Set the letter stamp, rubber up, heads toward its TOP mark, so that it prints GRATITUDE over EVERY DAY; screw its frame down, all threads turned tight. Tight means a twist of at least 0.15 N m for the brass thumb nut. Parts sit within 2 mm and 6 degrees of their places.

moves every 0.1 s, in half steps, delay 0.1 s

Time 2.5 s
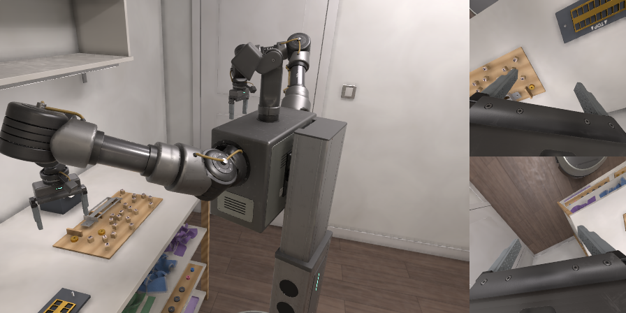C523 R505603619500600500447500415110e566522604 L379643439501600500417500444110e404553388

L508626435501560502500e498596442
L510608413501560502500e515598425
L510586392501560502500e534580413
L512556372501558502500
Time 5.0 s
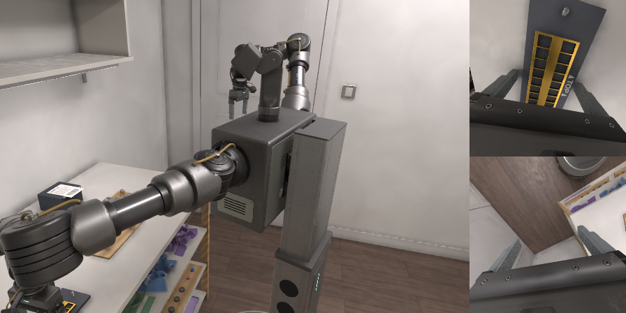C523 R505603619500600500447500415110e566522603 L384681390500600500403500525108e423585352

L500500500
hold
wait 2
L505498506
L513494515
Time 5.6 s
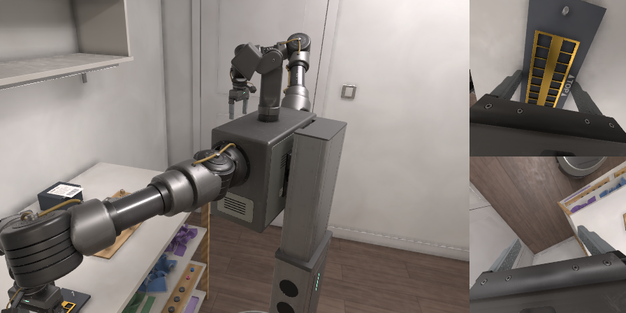C523 R505603619500600500447500415110e566522603 L384681390500600500403500525094e423585352

L527494535
L542492553
L554492570
L561492582
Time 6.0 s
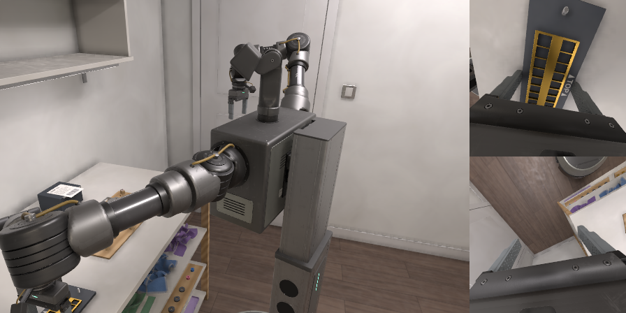C523 R505603619500600500447500415110e565522603 L389681396500600499403500524094e421585354

L565492592
L568494599
L567494601
L564494603
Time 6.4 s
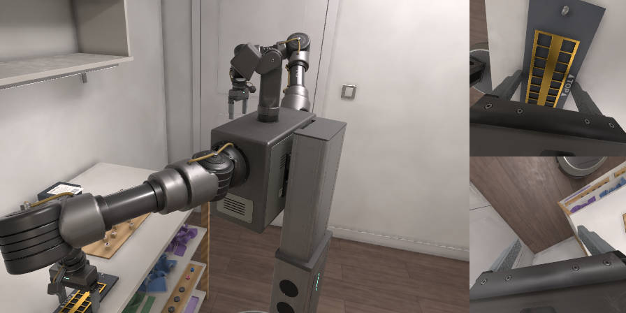C523 R505603619500600500447500415110e565522603 L401681413500600499403500524094e412584364

L558494603
L555492608
L553494612
L548492616
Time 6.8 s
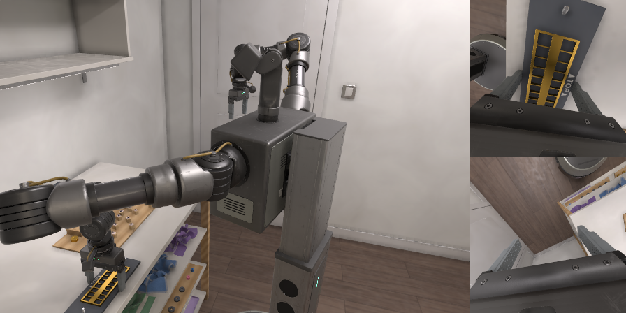C523 R505603619500600500447500415110e565522603 L412681431499600498403500524094e400584384

L546492616
L540492613e463496636
L537492612e473496635
L534492618e483496638
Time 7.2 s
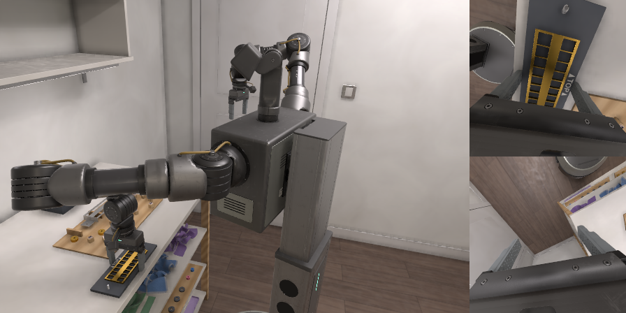C523 R505603619500600500447500415110e565522603 L420682452500600498403500523094e392585411

L530492619e495490633
L530492619e504482628
L530492619504500499500
L529492612
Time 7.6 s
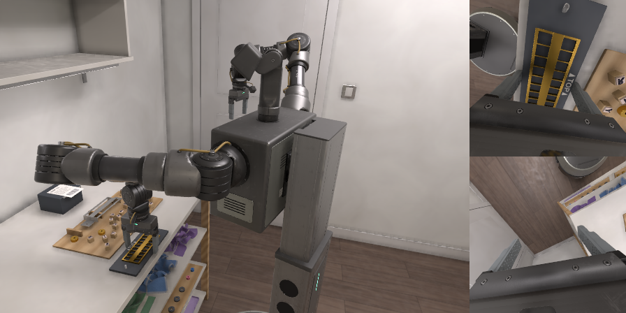C523 R505603619500600500447500415110e566522603 L426682474500600498403500524094e392583437

L526492601
L522492591
L519492575
L514492556
